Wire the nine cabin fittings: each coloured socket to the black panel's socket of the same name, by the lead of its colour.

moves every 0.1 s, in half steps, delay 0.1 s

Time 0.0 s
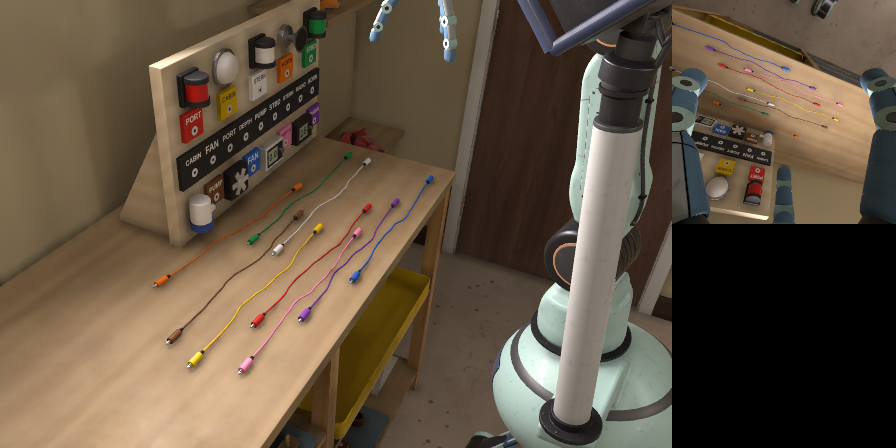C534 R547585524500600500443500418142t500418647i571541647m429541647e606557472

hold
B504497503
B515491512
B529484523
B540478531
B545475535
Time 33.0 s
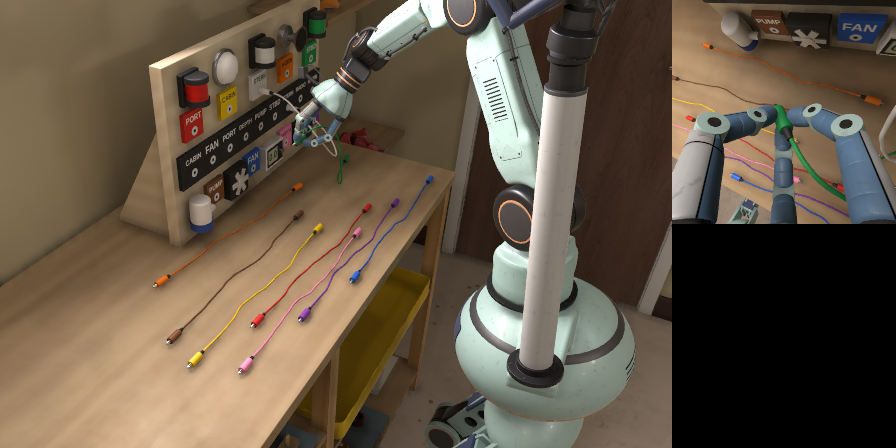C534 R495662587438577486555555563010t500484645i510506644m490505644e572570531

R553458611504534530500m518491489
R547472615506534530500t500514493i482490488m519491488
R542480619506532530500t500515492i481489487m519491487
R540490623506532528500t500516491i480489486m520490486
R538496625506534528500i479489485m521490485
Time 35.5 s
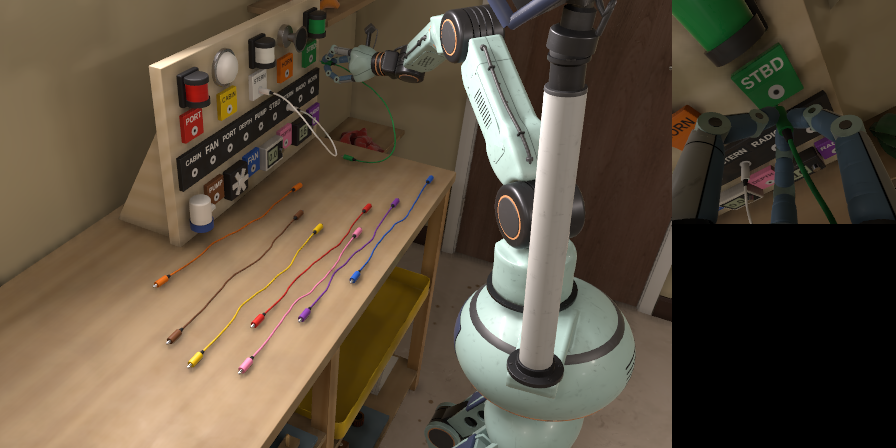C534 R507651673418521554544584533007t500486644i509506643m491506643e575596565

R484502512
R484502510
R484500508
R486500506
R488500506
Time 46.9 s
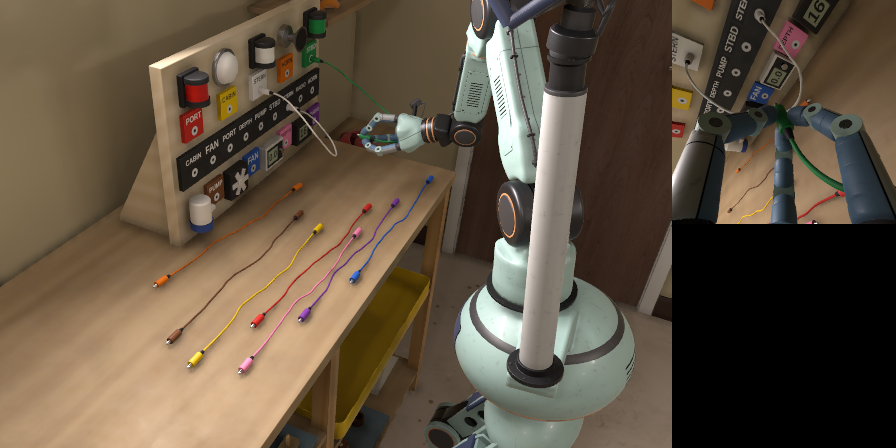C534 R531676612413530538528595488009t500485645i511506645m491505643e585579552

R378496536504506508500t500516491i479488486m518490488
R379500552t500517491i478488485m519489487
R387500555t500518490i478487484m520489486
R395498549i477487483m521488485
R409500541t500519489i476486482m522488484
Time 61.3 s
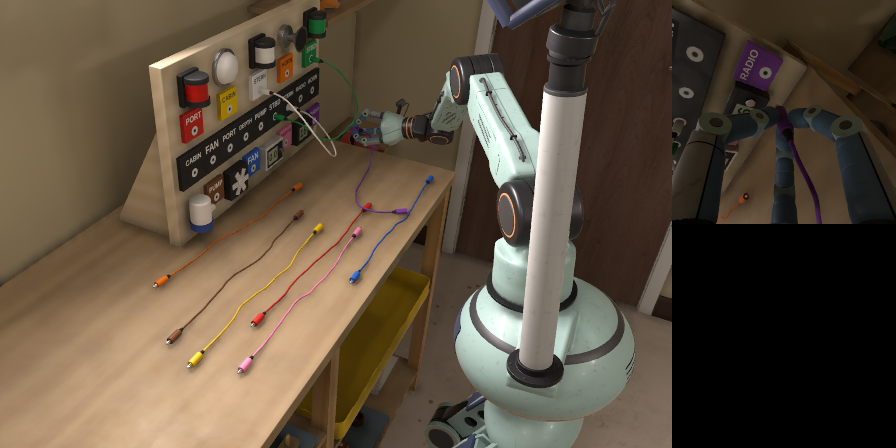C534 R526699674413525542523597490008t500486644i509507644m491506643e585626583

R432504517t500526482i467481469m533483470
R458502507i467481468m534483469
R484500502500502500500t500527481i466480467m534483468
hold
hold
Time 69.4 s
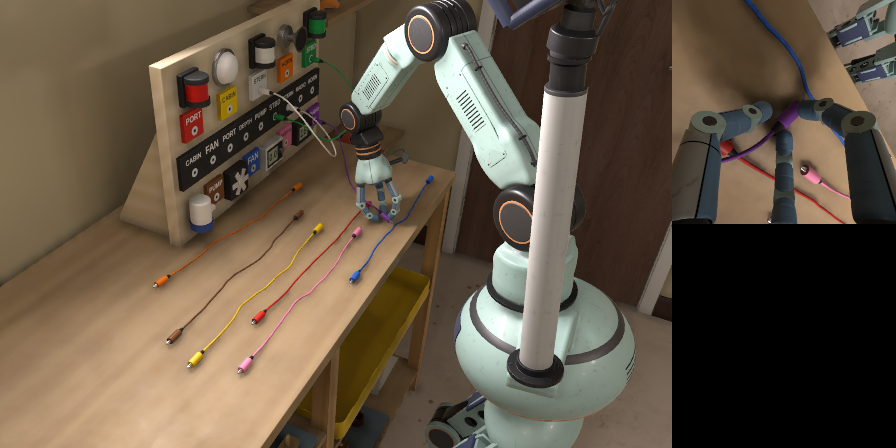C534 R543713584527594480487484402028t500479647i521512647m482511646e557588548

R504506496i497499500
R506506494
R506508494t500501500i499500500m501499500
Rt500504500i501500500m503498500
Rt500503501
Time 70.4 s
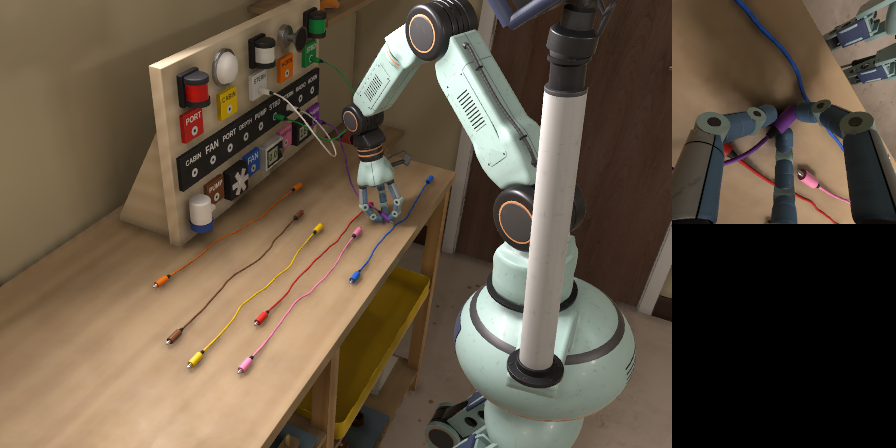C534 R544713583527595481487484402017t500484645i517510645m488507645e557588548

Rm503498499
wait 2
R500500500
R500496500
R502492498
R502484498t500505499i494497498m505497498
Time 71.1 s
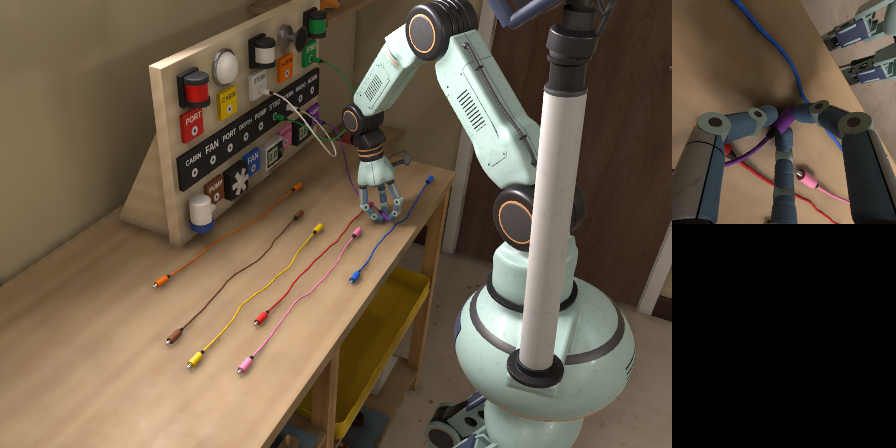C534 R544713583527594481487484402015t500485645i516509645m488507645e558588547

R502466500500502500500t500505498i494496498m506496497
R502448504498506502500t500506498i493495497m507495496
R502438514496522508500t500507497i492495496m508495495
R502442524492540512500t500508497i491494495m509494495
R502454534488552516500t500508496i489494494m510494494
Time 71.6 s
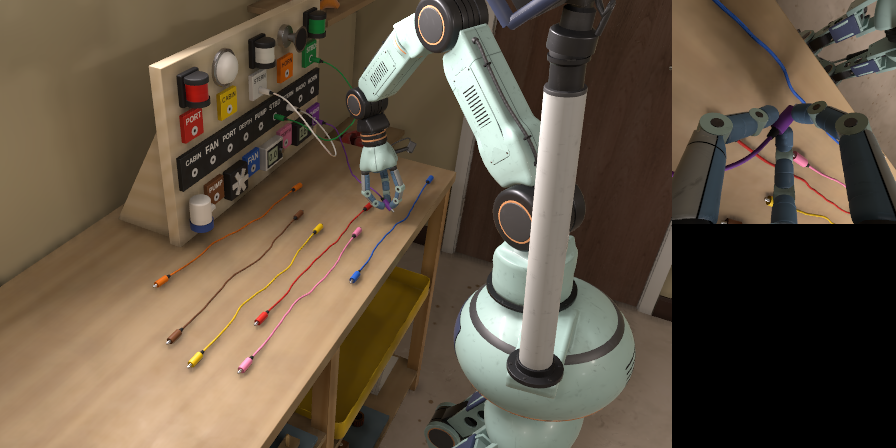C534 R545701584520595476476481405013t500486645i515508646m489507645e564582545

R500466538486558518500t500509496i488493494m510493494
R499474540486558518500t500509495i487493493m511492493
R500478538486556518500t500510495i486492492m512491492
R502478538484558520500
R501476542482558520500t500511494i484491490m514490491
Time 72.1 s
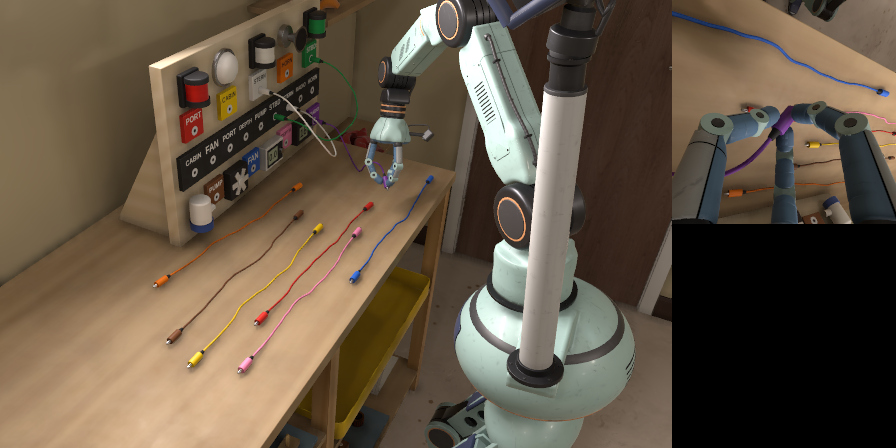C534 R544693593492592463440465428013t500487645i515508646m489507644e572583551

R501478542482556520500t500512494i483491490m514489491
R501478542482556520500t500513493i482490489m515488490
R501478542482556520500i481490488m516488489
R501478544480556520500t500514492i480489487m517487488
R501478546480556522500t500515491i479489486m518487487
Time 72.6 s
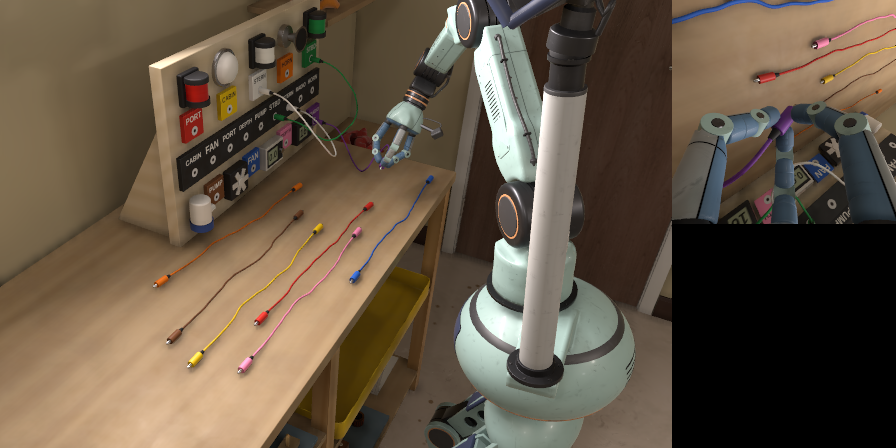C534 R543686604454581463421444475012t500487645i514508646m490507644e581585558

R501476546480554522500t500516491i478488485m518486486
R503478546478554522500m519486485
R503478548478554524500t500517491i476487484m520485485
R503478548478554524500t500517490i476487482m521485484
R501476550476554524500t500518489i475487481m521484483
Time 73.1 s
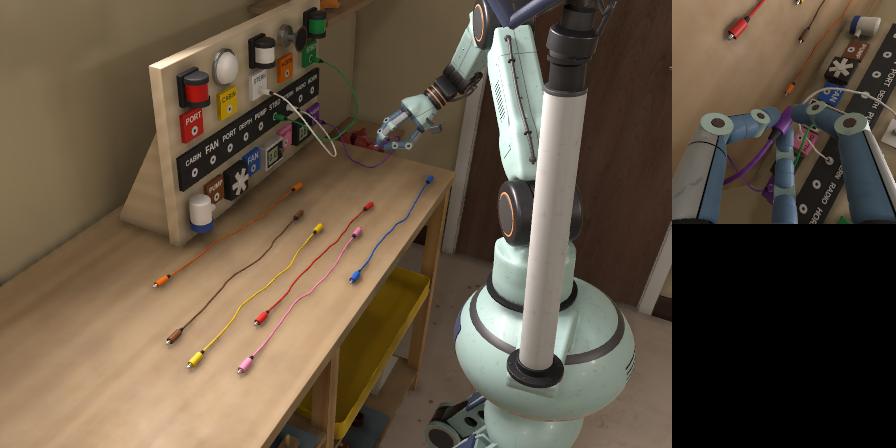C534 R543679618424562480435429526011t500487644i514508646m490507644e590588562

R497478550474554524500t500519489i474486481m522483483
R493478548474552524500i473486480m523483482
R489476548474552526500t500520488i472485479m524482481
R483476544474550526500t500521487i471485478m524482480
R475478544474548526500i471485477m525482479
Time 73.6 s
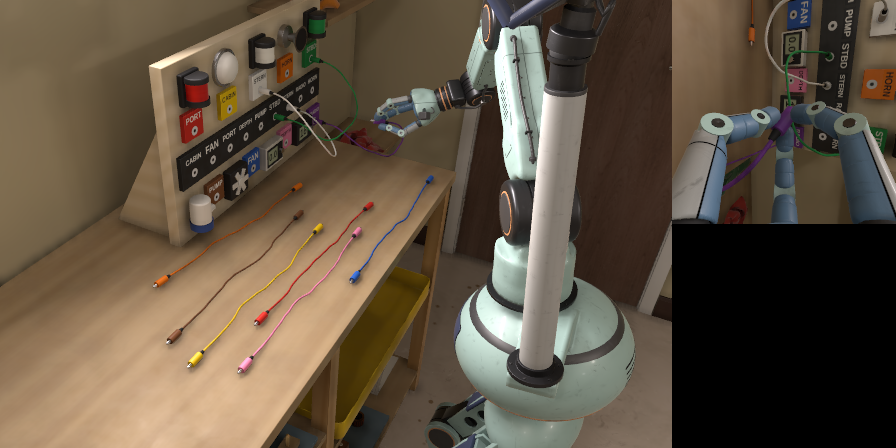C534 R541671633409539513480431570011t500487644i514508645m490507644e593588562

R467480544472546526500t500522486i470484476m526481478
R451486547474544526500t500523486i469484475m526481477
R431492553476540524500t500523485i469483474m527480476
R409510555486526514500t500524484i468483472m528480475
R395524553494510506500
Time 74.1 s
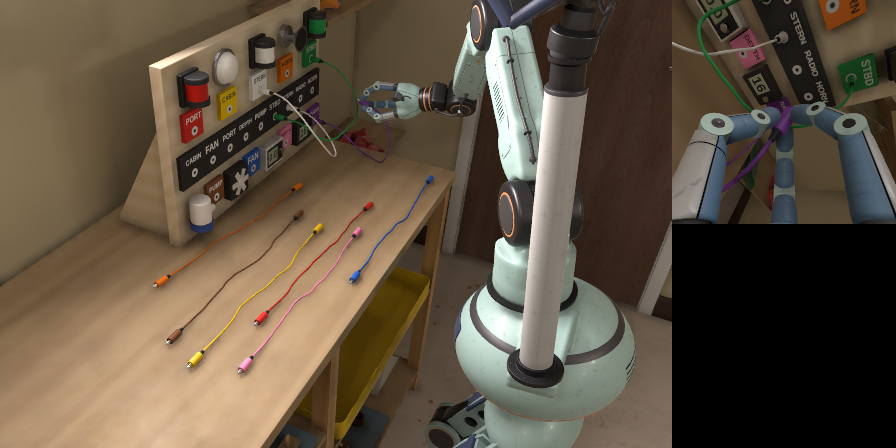C534 R531667646412525539522449583011t500488644i513508645m490507644e587588562

R397530547t500525483i467482470m529479473
R407528539t500526482i466480469m532481471
R424522527
R440516517t500527481i465480467m533480469
R466510508t500528481i464479466m533479469
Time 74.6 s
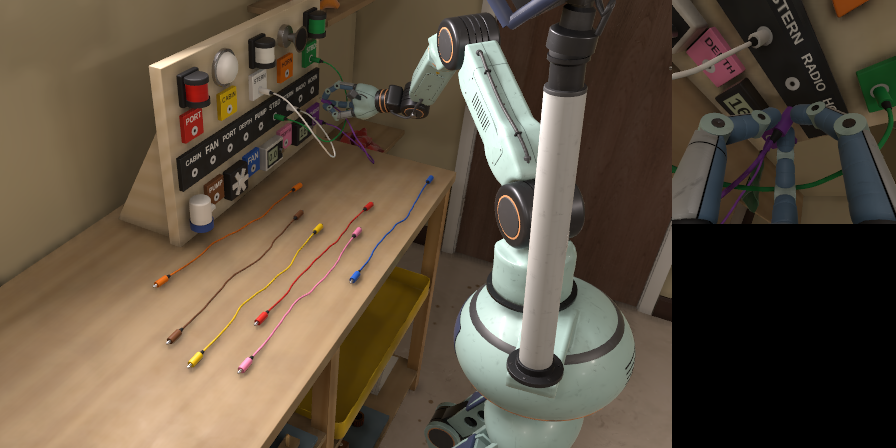C534 R506674658413524542527453584010t500488643i514508645m491508643e575601568

R488504502t500526482i466480468m531480471
Rt500521487i471483476m526483479
Rt500519489i473484479m524483481
hold
Rt500520488
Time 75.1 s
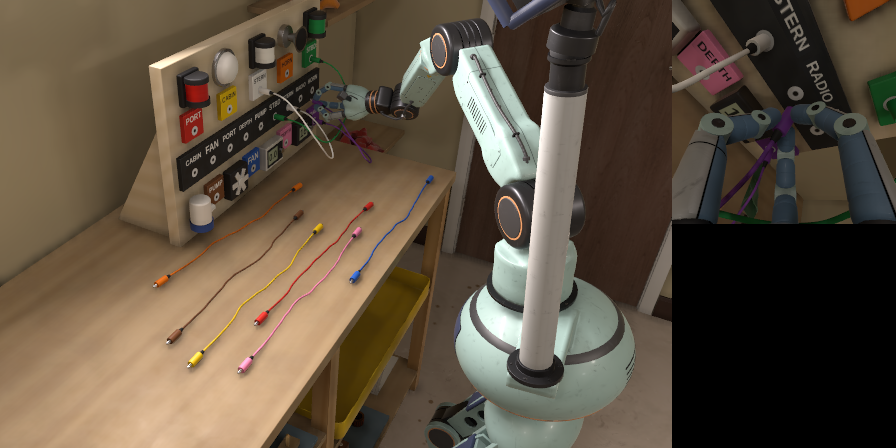C534 R502675659413524542527452583010t500488644i514508645m491508643e572603569

hold
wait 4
R494498504496500488500
R488496506490498478500
R486494508486498474500t500522487i471483477m526483479
R486496508486498472500t500520488i472484479m524484481
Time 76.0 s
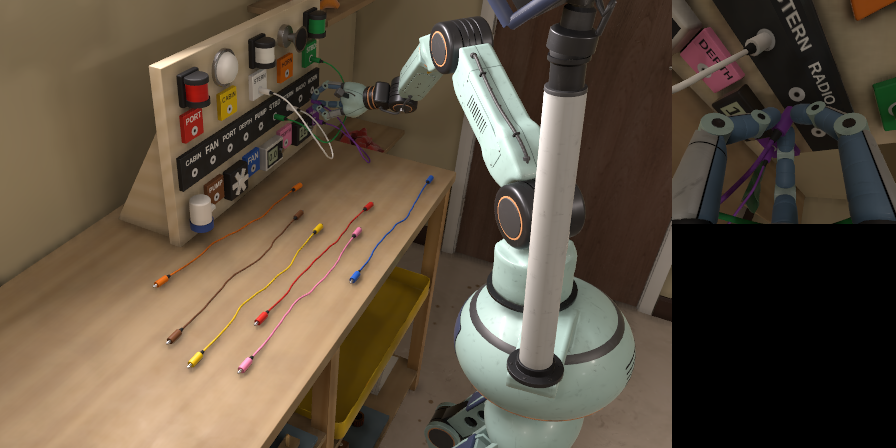C534 R501675660414532541523453585010t500488644i514508645m491507643e572602568

R486494510488498472500t500522486i471483477m526483479
R488494510488500474500
R488496510492500484500t500521487m525483480
R486498508t500520488i472484479m524484481
R486502506
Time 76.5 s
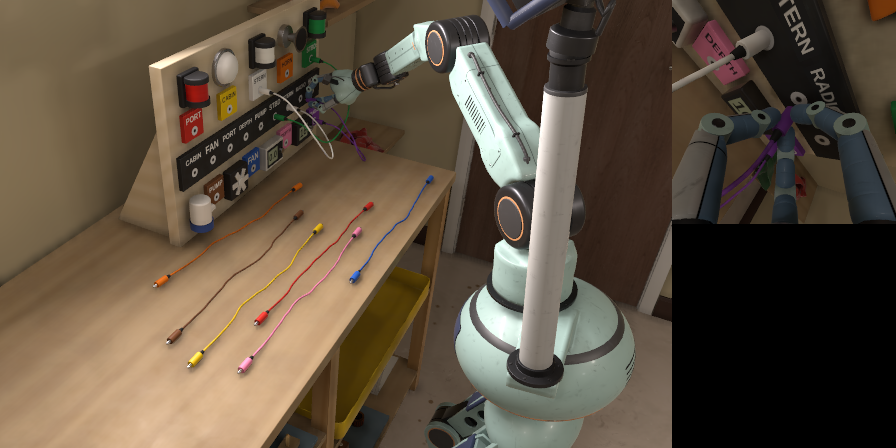C534 R497674662424554535512459590010t500488644i514508646m491508643e570602567

R486500506
R492500504
R496500502
Rt500524485i469483475m528482477
Rt500526482i466481470m531480473
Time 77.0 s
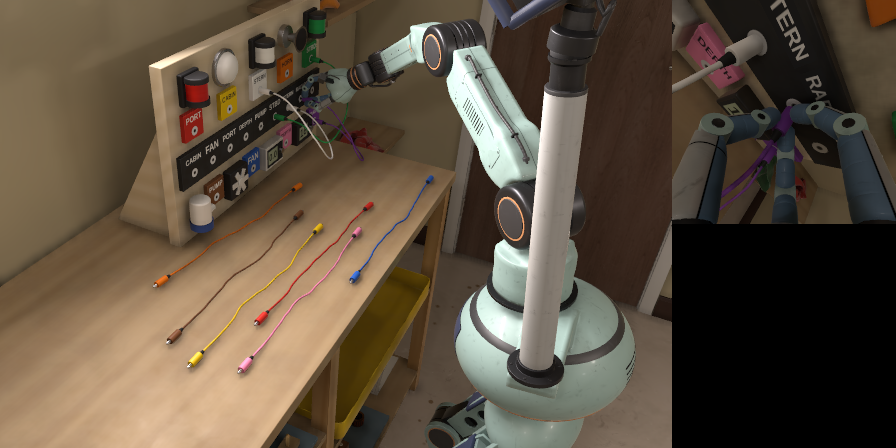C534 R495674663424555535512459590010t500488644i514507646m491508643e568604568

Rt500529479i463480465m533479468
hold
hold
R492502504
R484502506
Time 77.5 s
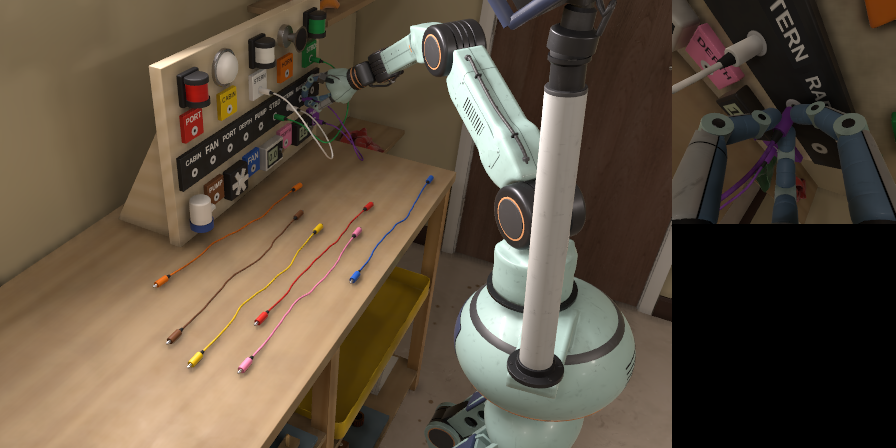C534 R495674663424555535512459590010t500489643i514508646m491508643e568604568

R480502508
R476502510
hold
hold
R492504502
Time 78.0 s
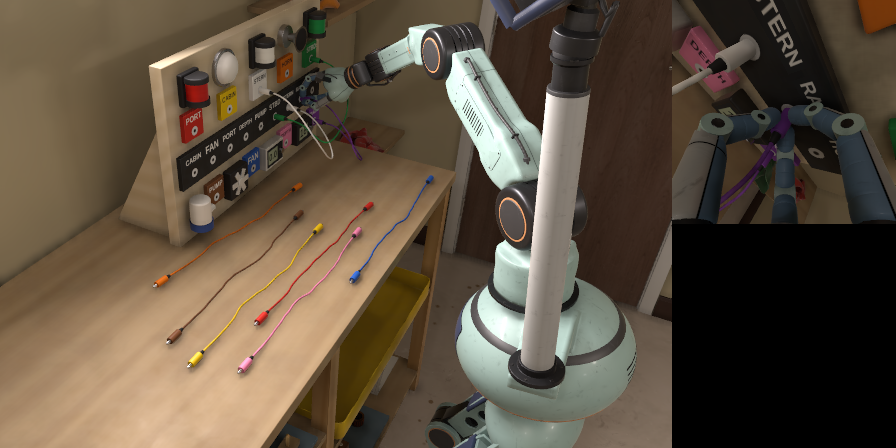C534 R493674664424554535512459590009t500488644i512506645m491507643e568605568

R498504498t500522486i472484477m527483478
R498504498t500508496i489494494m510493494
Rt500499500i501500500m499500500
Rt500497500i502501500m498501500
Rt500496500i504502500m497502500
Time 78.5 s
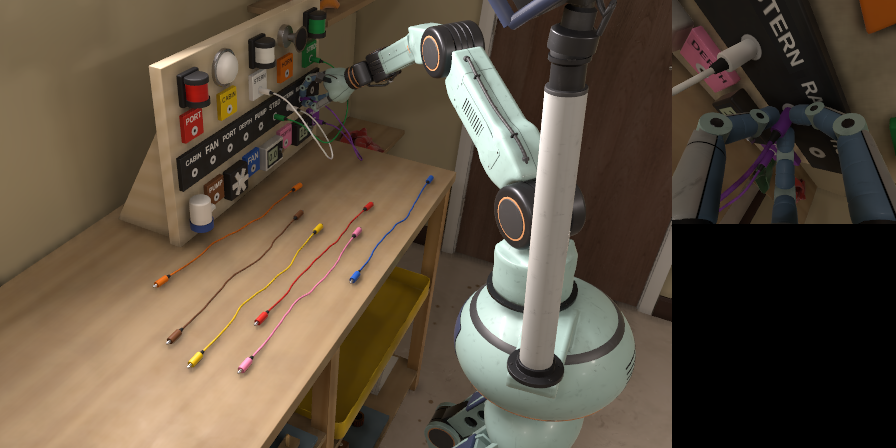C534 R493674664424554535512459590012t500486644i513507645m489508644e568604568

Rt500489501i510506501m490505501
R498502500t500489502i513507502m488505502
Ri515508503m492503502
Ri515509504
Ri515509504
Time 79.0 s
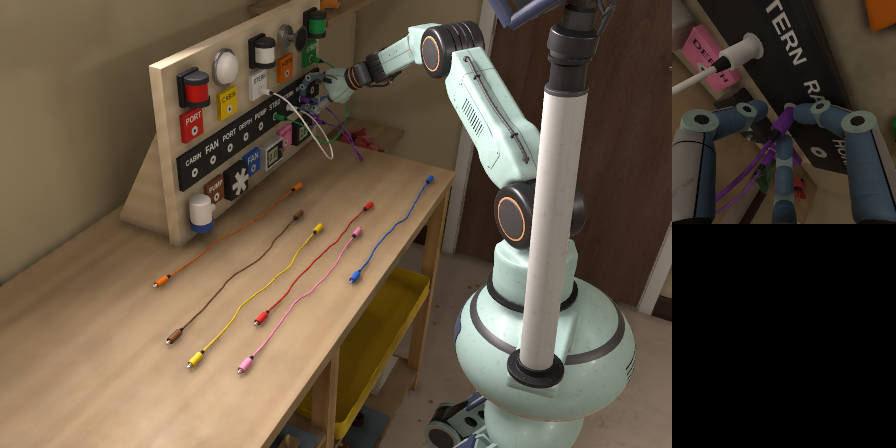C534 R494674664424554535512459590032t500474646i517509643m478513646e568605568

Ri516510505m499500501
Ri517510505
Ri517511505
Ri518511506
Ri519512506
Ri520513506
R496496502i521513506
R500494502t500504500i509506505m505497499
R500494502i502502503m505497500
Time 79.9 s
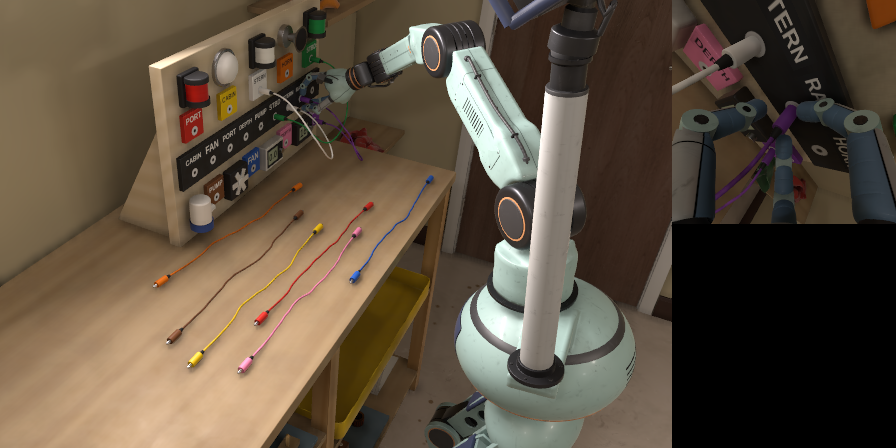C534 R494674664424554535512459590035t500473646i520511645m476513647e568604568

Rt500504501i498500502m505497500
Rt500504500i497499501m504498500
R498502500t500505500i497499501m505497500
Rt500505500i496498500m505497500
Rt500505500i496498500m505497500
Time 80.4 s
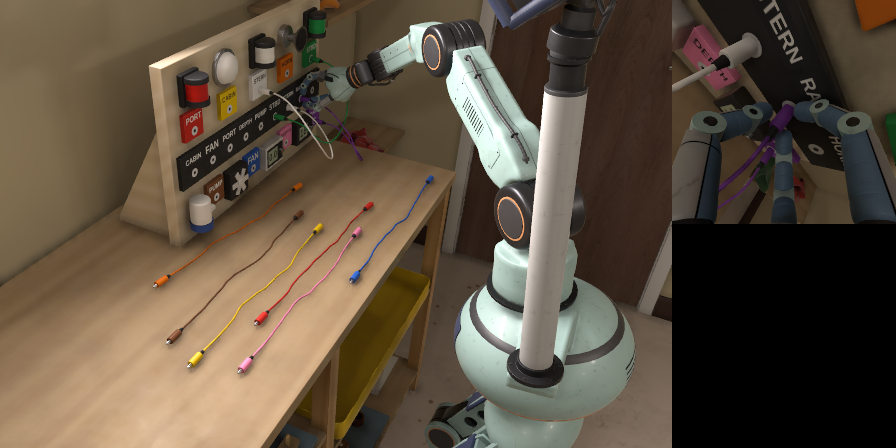C534 R494673664424554535512459590023t500480646i517509646m483510647e568604568

Rt500505500i496498500m505497500
Rt500505500i496498500m505497500
Rt500501500i499500500m501499500
Rt500514492i483491489m517490488
Rt500526483i469482475m532482473
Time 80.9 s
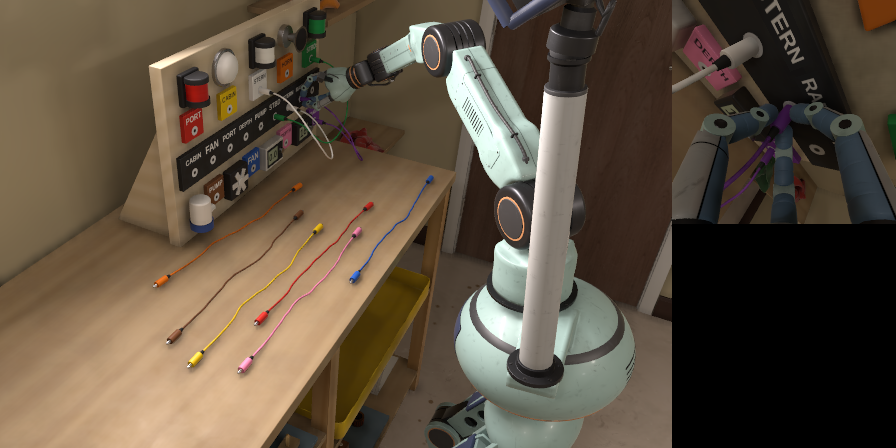C534 R494674664424554535512459590014t500485648i513507647m488507648e568604568

Rt500534475i461478461m539477459
Rt500532476i462478462m537477461
Rt500531477i463479463
Rm536476461
hold
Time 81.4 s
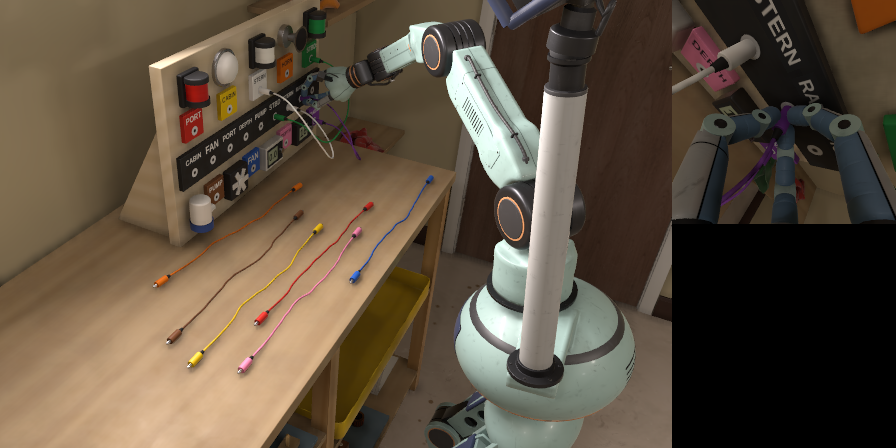C534 R494673664423554535512459590008t500488645i511506645m491507646e568604568

hold
R498504500
R494504502
R488504504
R480506508
R480506508
hold
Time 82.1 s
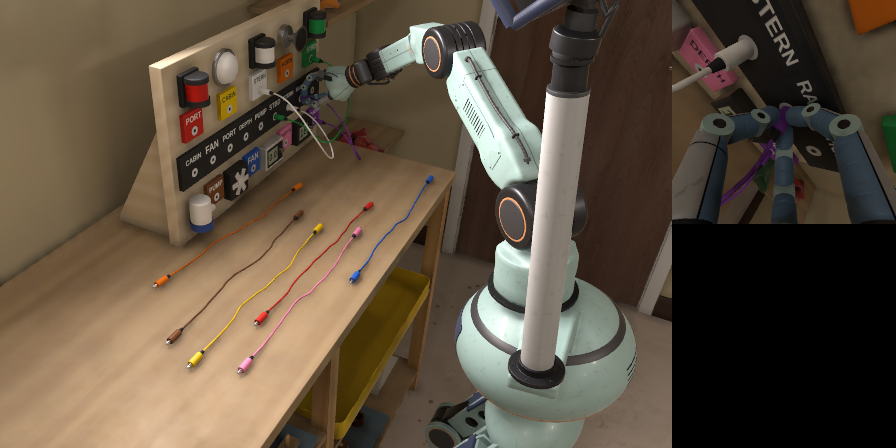C534 R494673664423554535512459590008t500487645i510505644m490506645e568605568

hold
R492506502
R498506498t500526484i471484476m531483474
R498506498t500509495i489494493m512493493
Rt500499500i501500500m499500500
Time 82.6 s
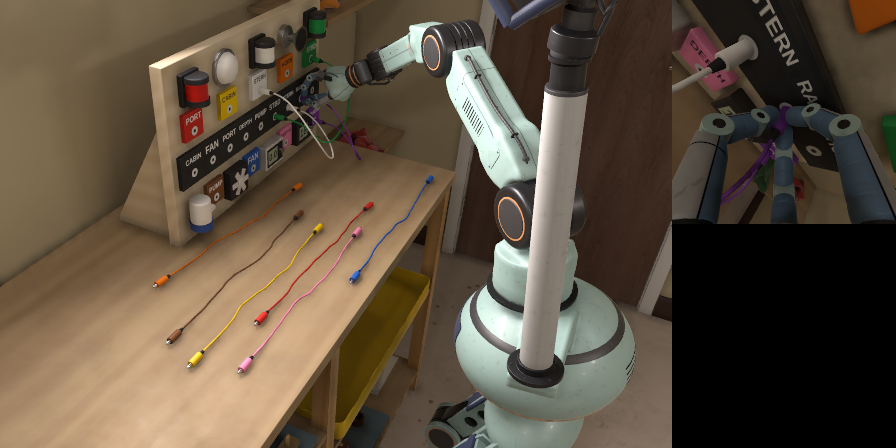C534 R494673664423554535512459590008t500486646i510505644m490506646e568604568

R496506498t500496500i502501500m497501500
Rt500495500i504502500m496501500
Rt500488500i512507501m488507500
Rt500491501i514509502m487508500
Rm492505500
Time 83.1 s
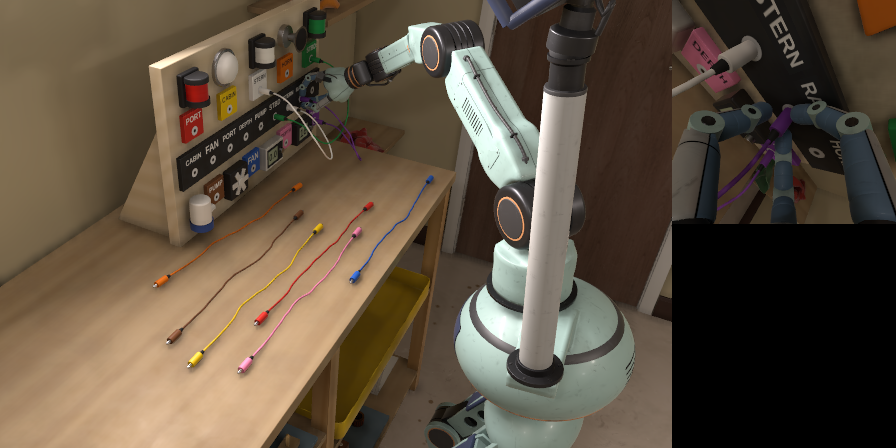C534 R494674664424554535512459590026t500476646i515508644m481510646e568604568

Ri512508503m498502500
Ri512508504
Ri512508504
R496498502i513508505
Ri514509505
hold
Ri515510505
R498498500i516511505
R524498488
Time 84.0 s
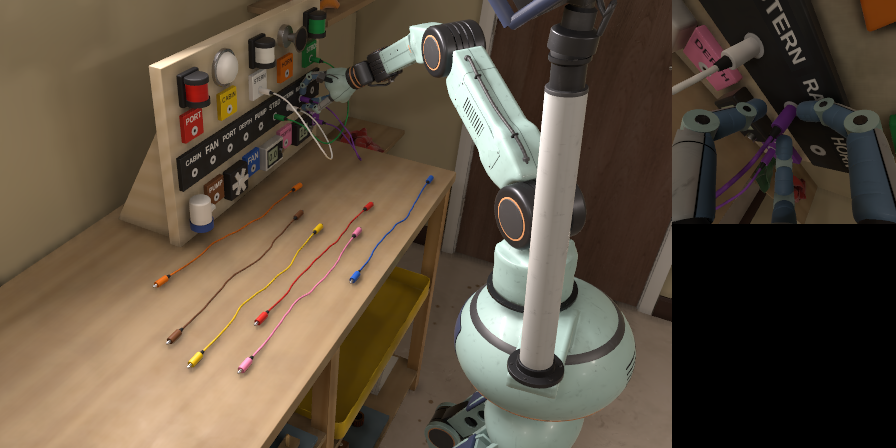C534 R494674664424554535512459590035t500473647i520511644m477514646e568604568

R554494475i516511505
R585488461i506504502
R603478451t500506500i491494499m503498501
R613468447i483489497
R611458445t500506500i488493497m504498500
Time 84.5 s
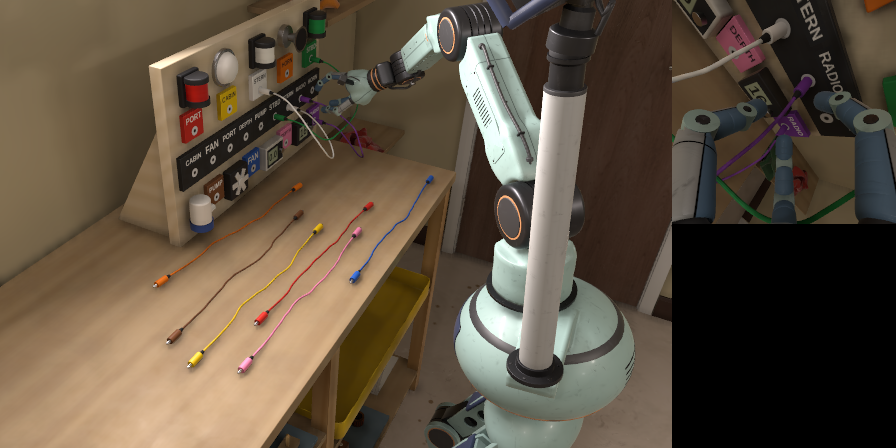C534 R511671656424554535512458590044t500475647i532519650m477513646e576592562

R599438449i491494498m505497500
R581416451496500498500t500507497i490494495m509494496
R545404443492500494500t500501500i497498500m502498500
R509400428486500492500
R473412414482498488500t500497501
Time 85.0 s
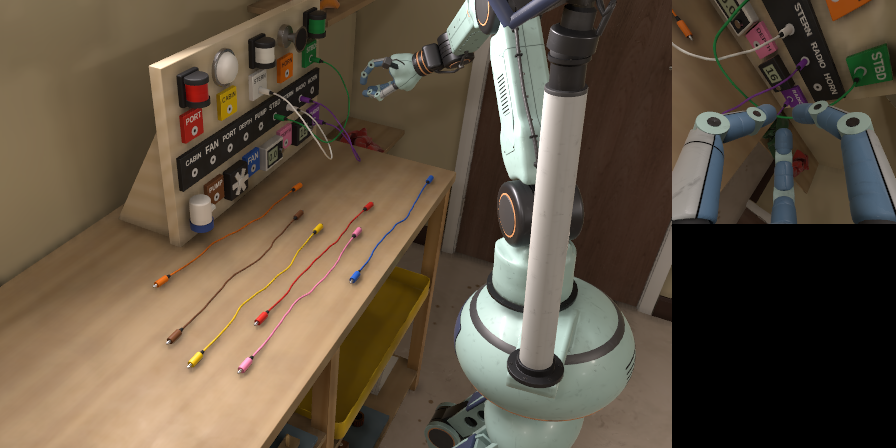C534 R533653641425556534512460591018t500483645i515509645m485508645e586574545

R451430401478498486500
R437452395476500486500m500501500
R429470393476500486500
R425488393478500486500
R425502393478500486500
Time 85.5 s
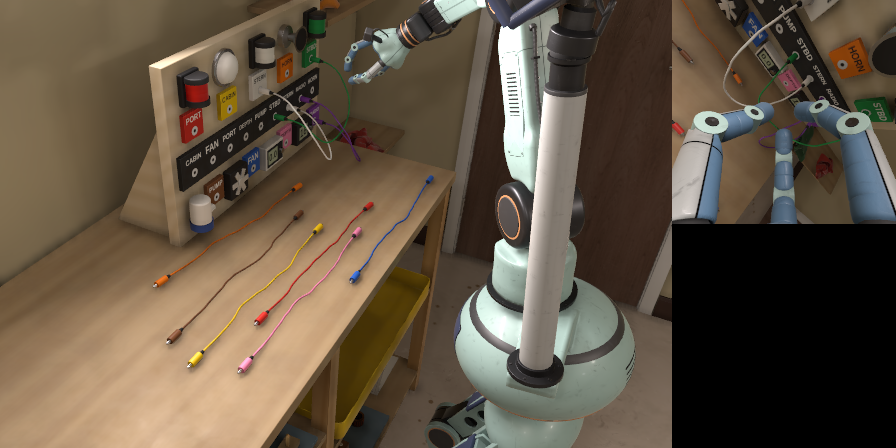C534 R521637615432570523509477597023t500480646i517510647m483510647e584563522

R425514393478498486500
R425522393476500486500
R427530395476500484500
R431536399480500484500
R429542397480502484500
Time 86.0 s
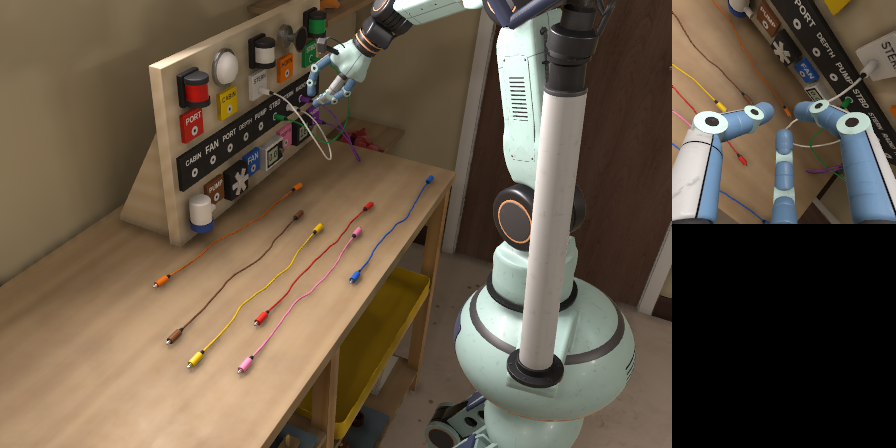C534 R501642586442581508507496600023t500480646i517510647m483510647e581561513

R431546399482504484500
R435550399484504484500
R437552401484504484500
R437554401484506484500
R437558401486506484500
